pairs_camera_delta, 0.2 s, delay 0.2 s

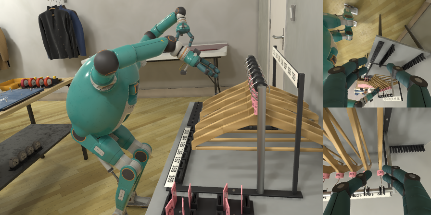R 228 -143 1216, 84 54 3, 20 -36 91, 22, tips 0 -20 145, 12 19 147, -12 19 147. L 149 -397 1806, 11 97 -23, 99 -11 2, 42, tips 0 30 145, 12 -29 147, -12 -29 146. Base. Camera 547, -10 -94 -33

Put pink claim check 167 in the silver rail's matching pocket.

R: position x=-93 y=-6 z=-13 rotation rx=+1.6 ry=-3.0 rz=+9.4 grip=-1 thumb thumb_x=+0 thumb_y=+0 thumb_z=+0 index index_x=+0 index_y=+0 index_z=+0 middle middle_x=+0 middle_y=+0 middle_z=+0 | L: position x=+0 y=+0 z=+0 grip=-1 thumb thumb_x=+0 thumb_y=+0 thumb_z=+0 index index_x=+0 index_y=+1 index_z=+0 middle middle_x=+0 middle_y=+0 middle_z=+0 | base forward=+0 left=+0 turn_left=+0.0
